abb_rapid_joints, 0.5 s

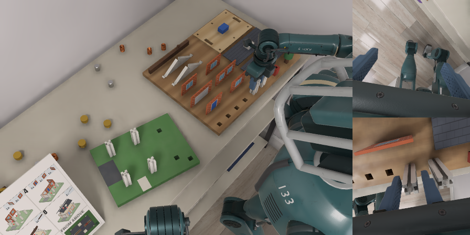R joints 100 132 -109 133 -102 87 36, 161 -479 75, 0 0 -100, -55 -83 0, 34. L joints 102 52 -78 123 -72 103 -106, 349 187 261, 0 0 -100, 0 -100 0, 110. Torso joints 370. Base. Camera 295 368 1114, 10 -53 -84, -98 -18 0
T_ROB_R: MoveAbsJ [100.1,131.7,-108.6,132.8,-102.4,86.9,36.0], vmax, fine, tool0;
T_ROB_R: g_MoveTo 34.4;
T_ROB_L: MoveAbsJ [102.3,52.0,-78.3,122.9,-71.5,103.5,-106.0], vmax, fine, tool0;
T_ROB_L: g_MoveTo 110.0;
Set_torso [370.0];
Set_base [0.0,0.0,0.0];

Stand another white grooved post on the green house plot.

T_ROB_R: MoveAbsJ [100.0,131.7,-109.1,132.8,-102.7,86.3,36.1], vmax, fine, tool0;
T_ROB_R: g_MoveTo 0.4;
Set_base [-0.1,0.1,0.0];
